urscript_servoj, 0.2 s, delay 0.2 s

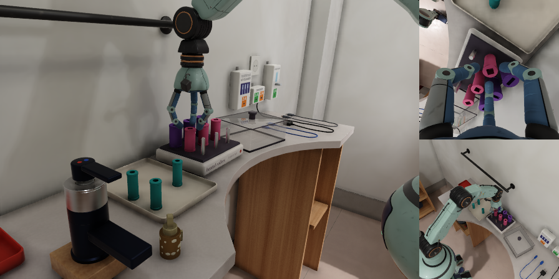R joints -12 38 84 -1 51 4, 547 116 126, -1 1 -100, 99 15 -1, 41, tips 0 -28 146, 26 15 146, -24 14 146. Torso joints 284. Base. Camera -18 639 350, 65 -69 -33, -72 -70 4
servoj([-0.2018, 0.6629, 1.4685, -0.0229, 0.8920, 0.0669])
rq_move(182)
set_thumb([0.000, -0.028, 0.146])
set_index([0.026, 0.015, 0.146])
set_middle([-0.024, 0.014, 0.146])
set_torso([0.284])
set_base([0.000, 0.000, 0.0000])

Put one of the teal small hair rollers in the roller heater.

servoj([-0.3179, 0.6464, 1.4794, -0.0438, 0.8940, 0.1628])
rq_move(177)
set_thumb([0.000, -0.029, 0.146])
set_middle([-0.026, 0.015, 0.147])
set_base([0.000, 0.000, 0.0001])
